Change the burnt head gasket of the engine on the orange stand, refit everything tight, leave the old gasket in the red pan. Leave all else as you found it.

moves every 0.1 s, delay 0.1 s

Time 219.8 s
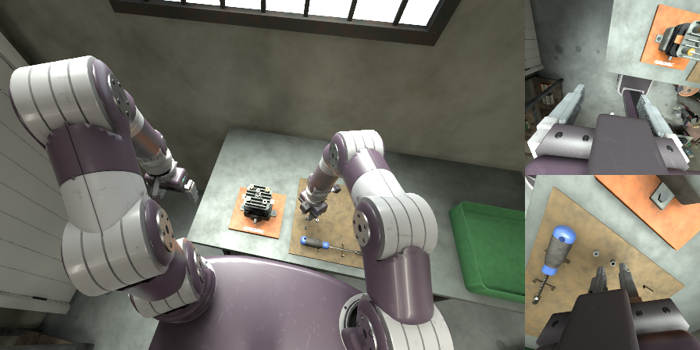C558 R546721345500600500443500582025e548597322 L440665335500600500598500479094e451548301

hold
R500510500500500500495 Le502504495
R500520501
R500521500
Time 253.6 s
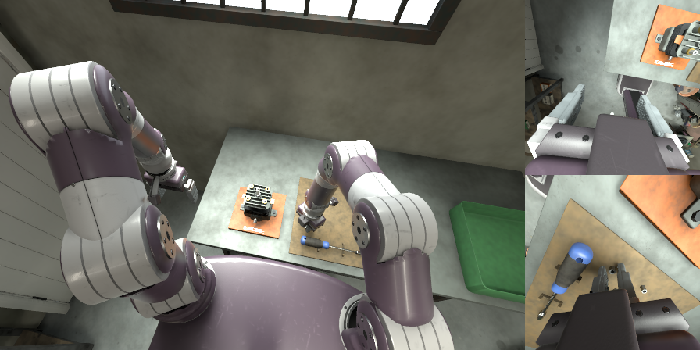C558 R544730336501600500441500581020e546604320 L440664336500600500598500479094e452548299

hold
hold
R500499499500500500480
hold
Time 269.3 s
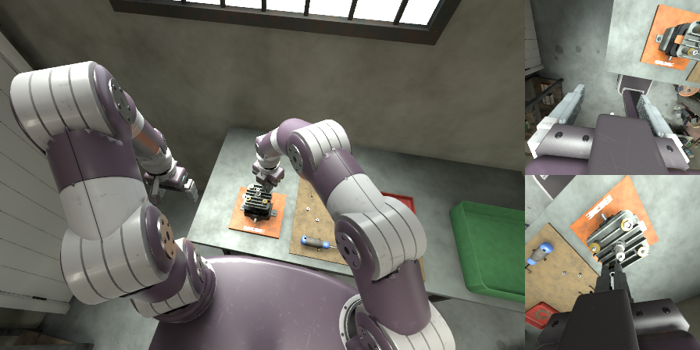C558 R507692358500600500434501575010e526584314 L440664336500600500598500479094e452548299

R500499499501558500500
R501499499500559500500
R501499499500558501500
R501499499500558501500
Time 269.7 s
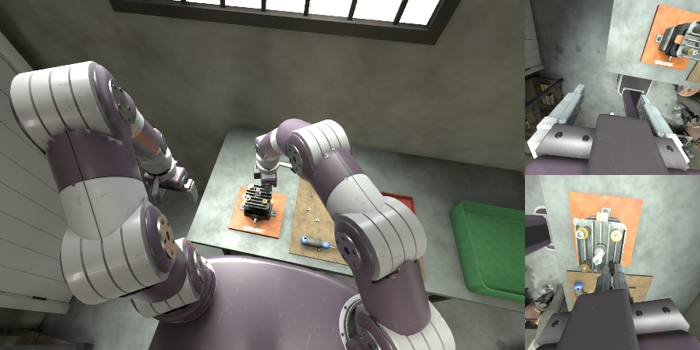C558 R507692358501600500515500599009e526584314 L440664336500600500598500479094e452548299

R500499499500558500500
R500499499500558500500
R500499499500558500500
R500499499500558501500
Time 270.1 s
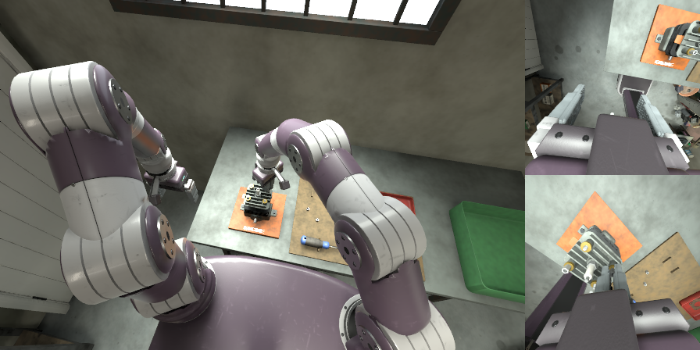C558 R506692358501600500586500552009e526584314 L440664336500600500598500479094e452548299

R500499499500558501500
R500499499500558500500
R500499499500558500500
R500499499501558500500
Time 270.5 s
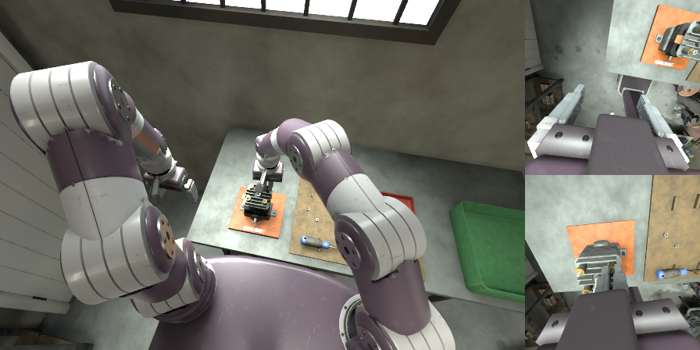C558 R506692358500600499591499458009e526584314 L440664336500600500598500479094e452548299

R500499499501558500500
R500499499500558501500
R500499499500559501500
R500499499501558500500
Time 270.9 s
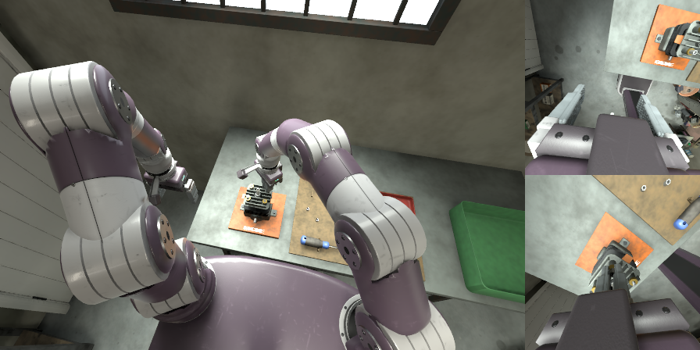C558 R507692358500600499536499407009e526584314 L440664336500600500598500479094e452548299

R500499499501558500500
R500499499500558501500
R500499499500558501500
R500499499501554500500
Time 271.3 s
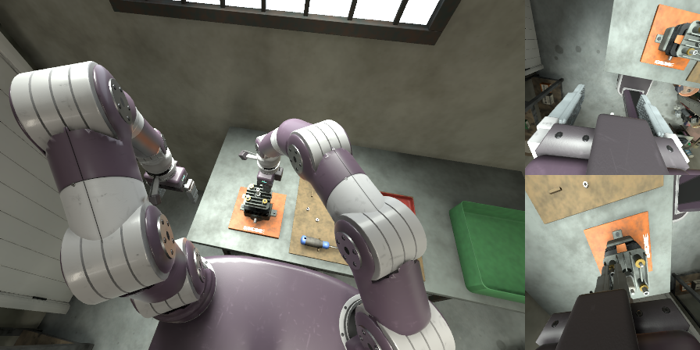C558 R507692358500600500452500412009e526584314 L440664336500600500598500479094e452548299

R500498499501534500500
R500498499500512500500
hold
hold
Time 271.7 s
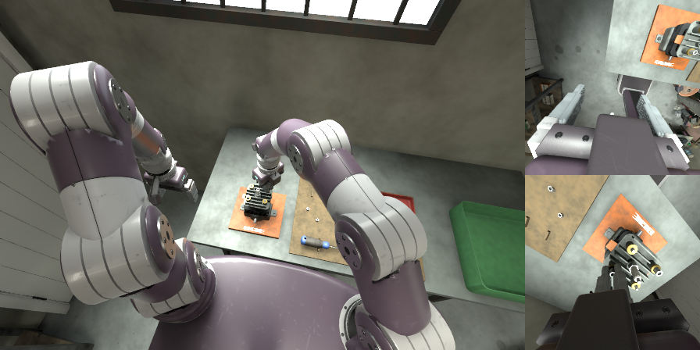C558 R507692358500600500421500439009e526584314 L440664336500600500598500479094e452548299

R500498499500476500510
R500498500500452500508
R500499499500442500500
R501500498500441500500
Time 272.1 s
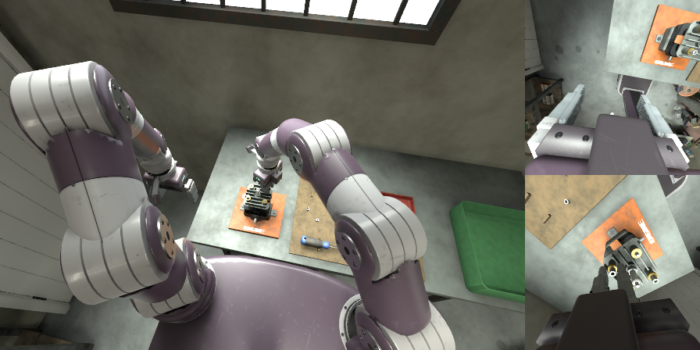C558 R506692358500600500456500410017e526584314 L440664336500600500598500479094e452548299

R501499498500441500500
R501499499500442500500
R501499499500442500500
R501499499500442500500
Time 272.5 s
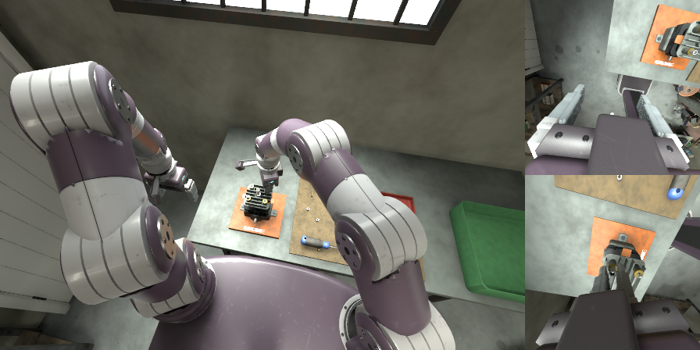C558 R506692358500600500541500409017e526584314 L440664336500600500598500479094e452548299

R501499499500442500500
R501499499499442500500
R501499499499442500500
R501500499500441500500
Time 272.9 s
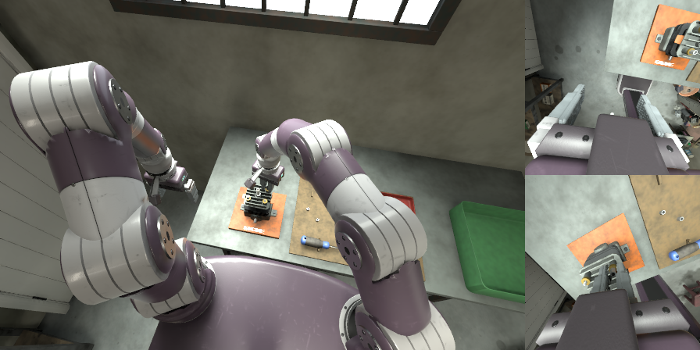C558 R507692358500600500596500472017e526584314 L440664336500600500598500479094e452548299

R501500499500441500500
R501499498500442500500
R501499498500442500500
R501499499500442500500
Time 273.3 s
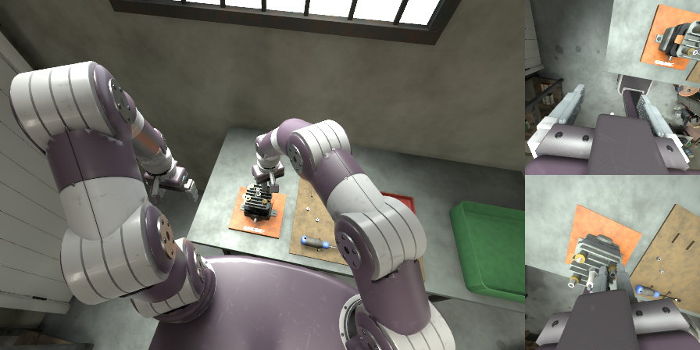C558 R507692358500600500583500556017e526584314 L440664336500600500598500479094e452548299

R500499499500442500500
R501499499501442500500
R501499499501442500500
R501499499500442500500
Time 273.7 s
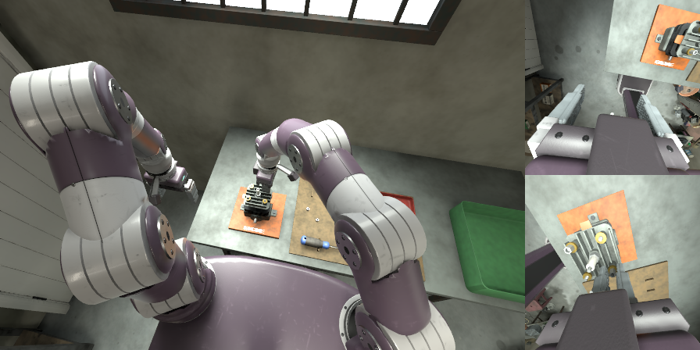C558 R507692358500600500510500599017e526584314 L440664336500600500598500479094e452548299

R500499499500442500500
R501499499500442500500
R501499499500442500500
R501499499501445500500
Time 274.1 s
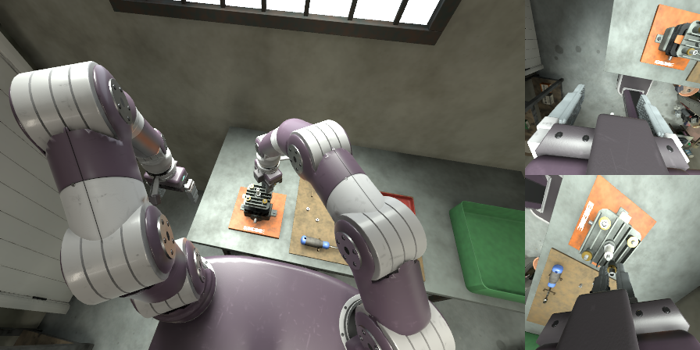C558 R507692358500600500423500564017e526584314 L440664336500600500598500479094e452548299

R501499499501466500500
R501499498500488500500
hold
hold
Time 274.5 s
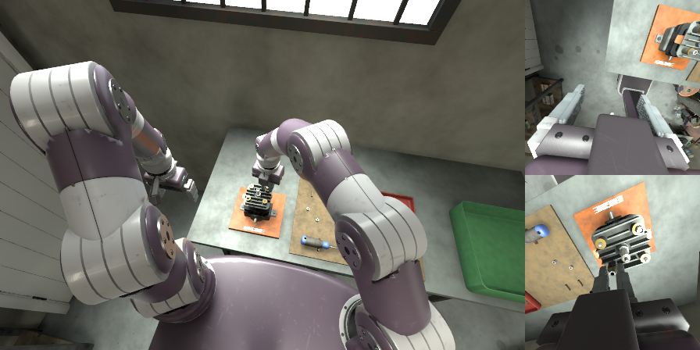C558 R507692358500600500407500538017e526584314 L440664336500600500598500479094e452548299

R500499499500524500483
R500499499500549500500
R500499500501558500500
R500499500501558500500
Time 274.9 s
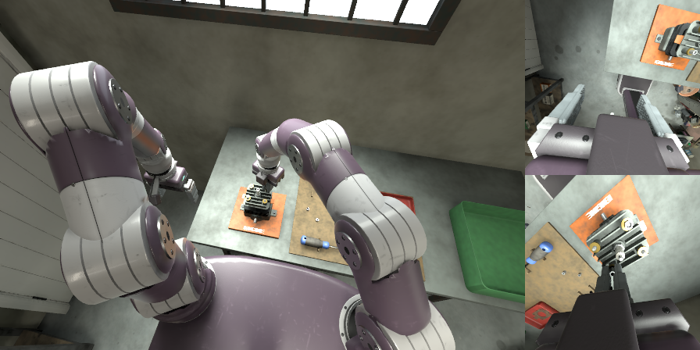C558 R507692358500600500434501575009e526584314 L440664336500600500598500479094e452548299

R500499500500558501500
R500499500500559501500
R500499500500559500500
R500499500500559500500
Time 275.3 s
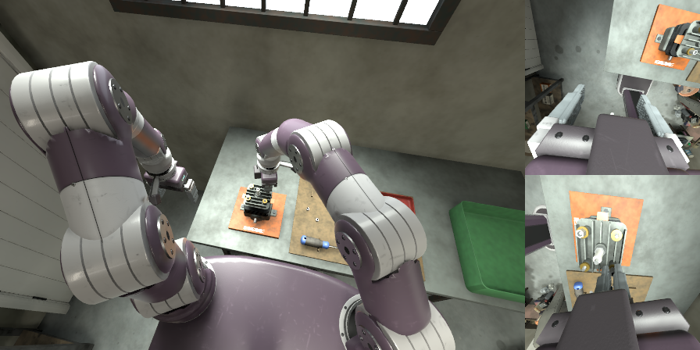C558 R507692358500600500515500599009e526584314 L440664336500600500598500479094e452548300

R500499500501559500500
R500499500501558500500
R500499500501558501500
R500499500501559501500
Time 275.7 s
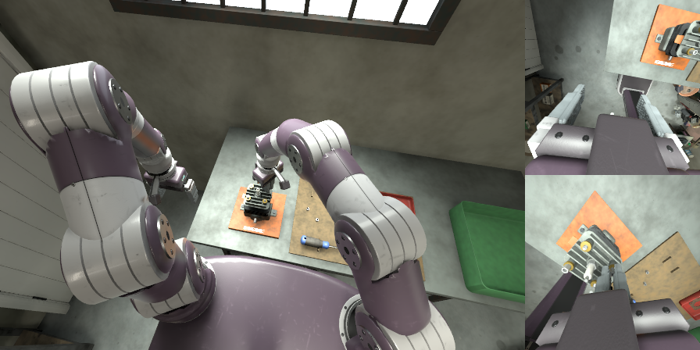C558 R507692358501600500585500553009e526584314 L440664336500600500598500479094e452548300

R500499500500559500500
R500499500500559500500
R500499500501558500500
R500499500501558501500
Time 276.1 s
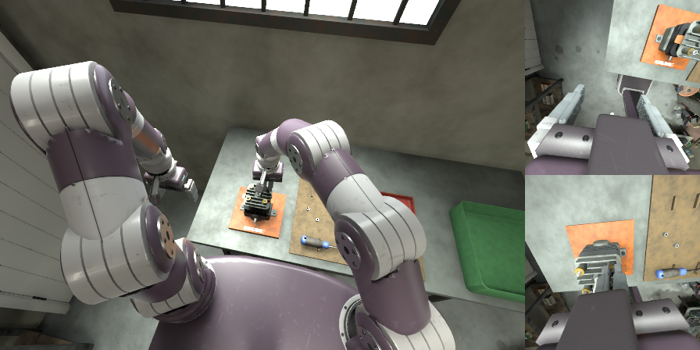C558 R507692358500600499595499468009e526584314 L440664336500600500598500479094e452548300

R500499500501558501500
R500499500501558500500
R501499500501558500500
R501499500501558500500
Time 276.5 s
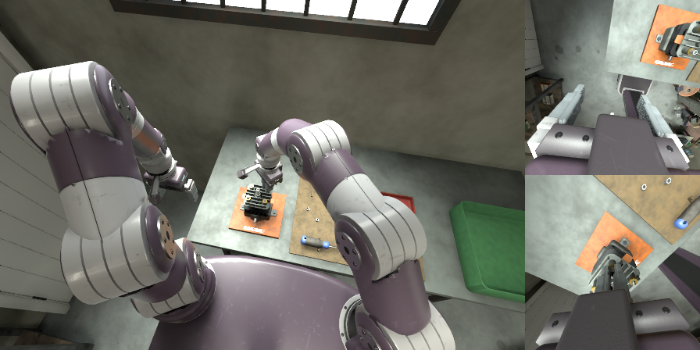C558 R506692358500600499537499407009e526584314 L440664336500600500598500479094e452548300

R501499500501559500500
R501499500501558500500
R501499500501558500500
R501499500501554500500
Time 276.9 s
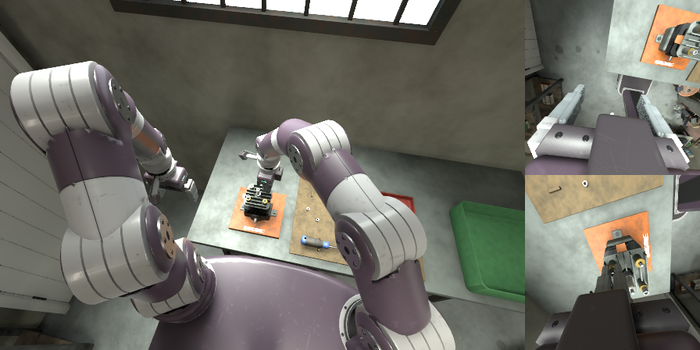C558 R507692358500600500452500412009e526584314 L440664336500600500598500479094e452548299

R501499500501534500500
R500499500500512500500
hold
hold
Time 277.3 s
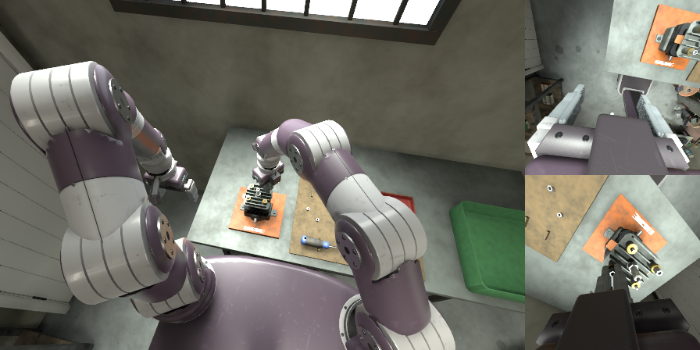C558 R507693358500600499421500439009e526584314 L440664336500600500598500479094e452548300

R501499500501475500510
R501499500501451500508
R501499499500441500500
R501499498500441500500
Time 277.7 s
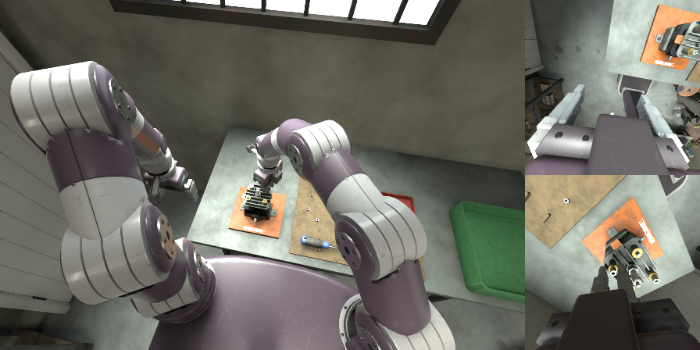C558 R507692359500600500456500410017e526584314 L440664336500600500598500479094e452548299

R501499498500442500500
R501499498500442500500
R500499499500442500500
R500499499500442500500
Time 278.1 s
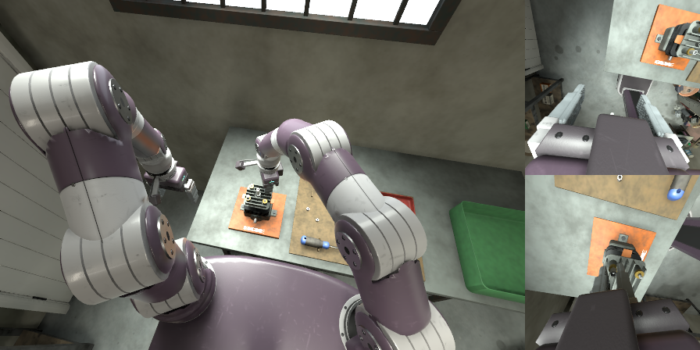C558 R507692358500600500541500409017e526584314 L440664336500600500598500479094e452548299

R501499499500442500500
R501499498500442500500
R501499498500442500500
R501499499500443500500
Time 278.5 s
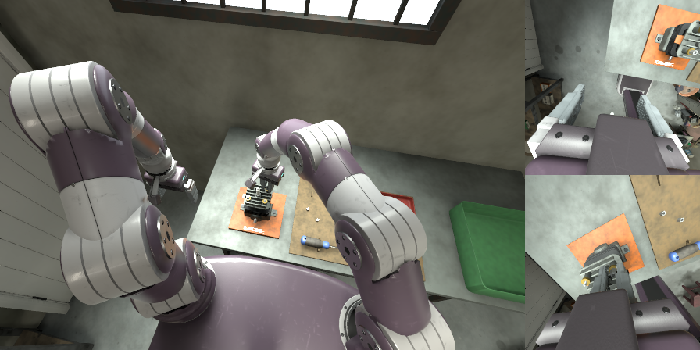C558 R507692358500600500596500473017e526584314 L440664336500600500598500479094e452548299

R501499499500442500500
R501499499500441500500
R501499499500442500500
R501499499500442500500
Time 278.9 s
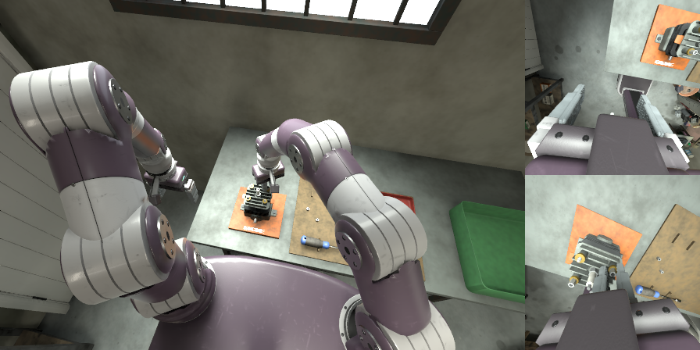C558 R507692358500600500583500556017e527584314 L440664336500600500598500479094e452548299

R501500499500442500500
R500500499500442500500
R500499499501442500500
R501499499501442500500
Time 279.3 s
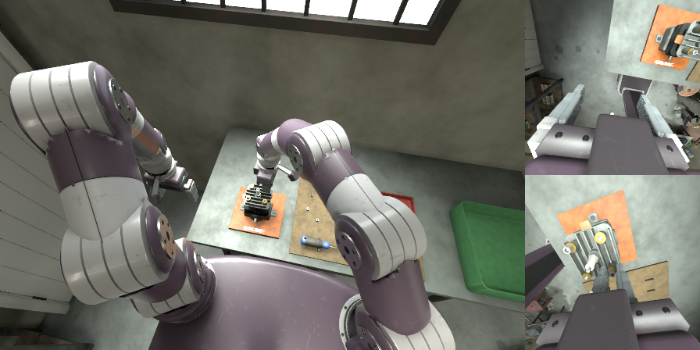C558 R506693358500600499511501599017e526584314 L440664336500600500598500479094e452548299

R501499498500441500500
R501499498500441500500
R501499499501442500500
R501499499501446500500
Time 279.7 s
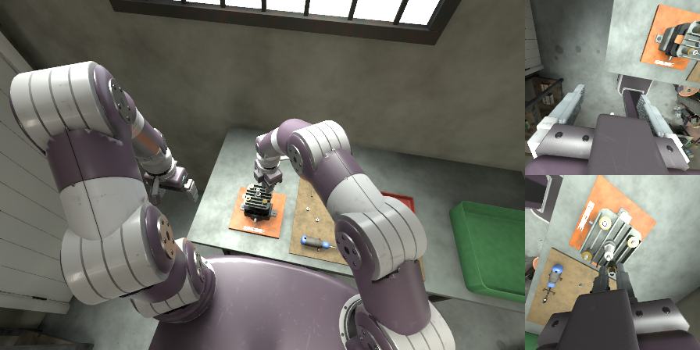C558 R507693358500600500430500572017e526584314 L440664336500600500598500479094e452548299

R501499499500466500500
R500499499500488500500
hold
hold
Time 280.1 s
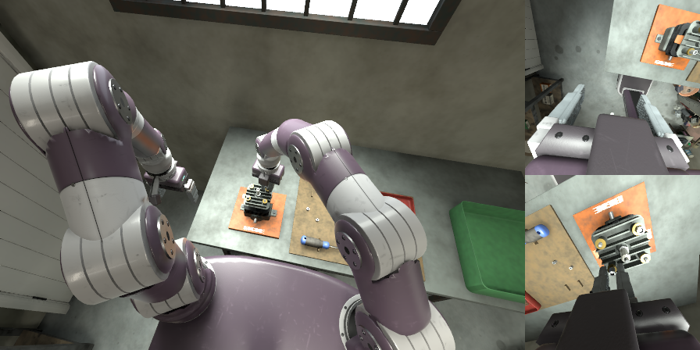C558 R506693358500600500407500538017e526584314 L440664336500600500598500479094e452548299

R501499499500525500483
R501499499500549500500
R500499500501558500500
R500499499500558500500
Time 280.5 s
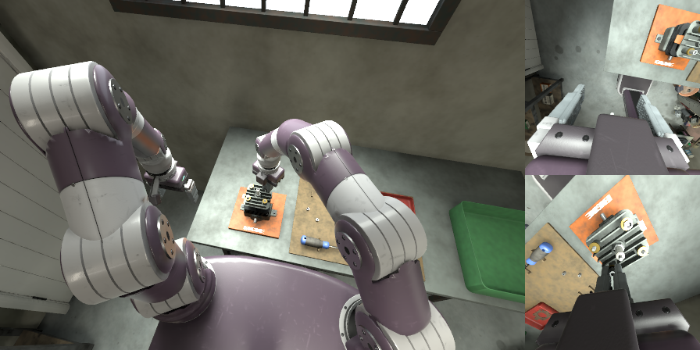C558 R507693358500600500442500582009e526584314 L440664336500600500598500479094e452548300

R500499500500558500500
R500499500500558500500
R500499500501559500500
R500499500501558500500
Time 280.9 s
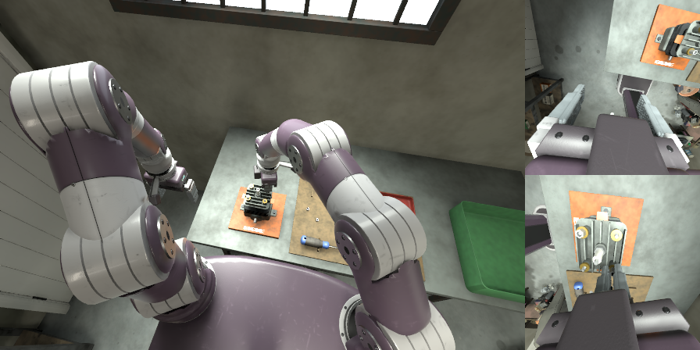C558 R507693358501600499515500599009e526584314 L440664336500600500598500479094e452548300

R500499500501558501500
R500499500500558501500
R500499500500559501500
R500499500500559500500
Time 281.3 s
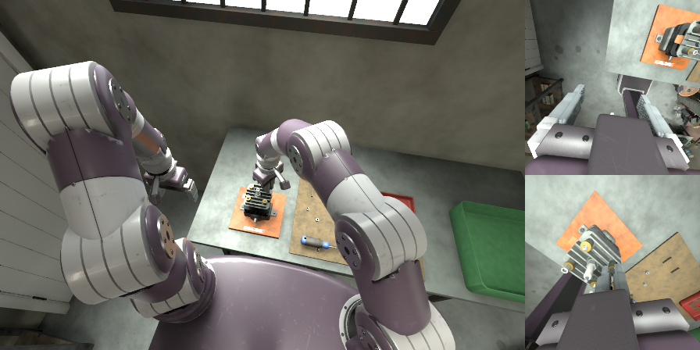C558 R507693358500600499585500552009e526584314 L440664336500600500598500479094e452548300

R500499500501559500500
R500499500501558500500
R500499500501558501500
R500499500501558501500
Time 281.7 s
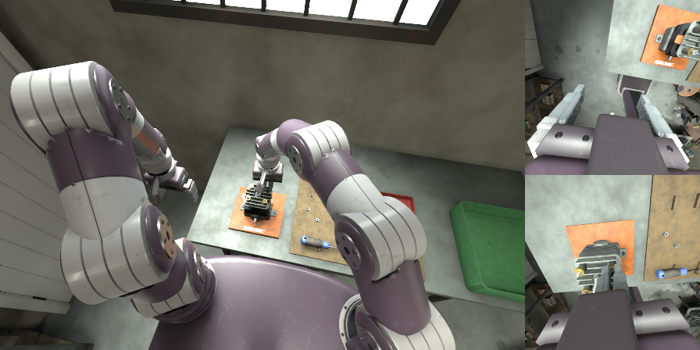C558 R507693358500600499595499468009e526584314 L440664336500600500598500479094e452548300

R500499500501558500500
R501499500501556500500
R501499500501542500500
R501499499500482500500
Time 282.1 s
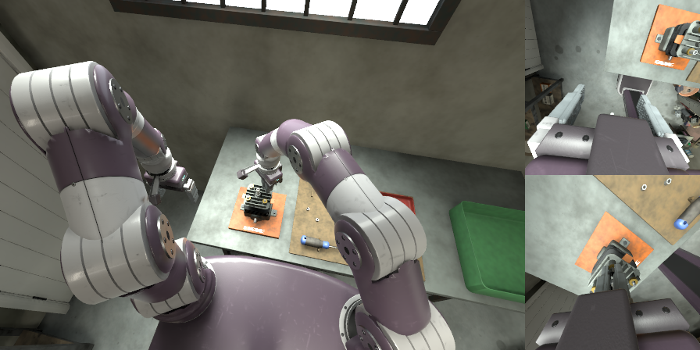C558 R507693358500600500536500407009e526584314 L440664336500600500598500479094e452548300

hold
hold
hold
hold
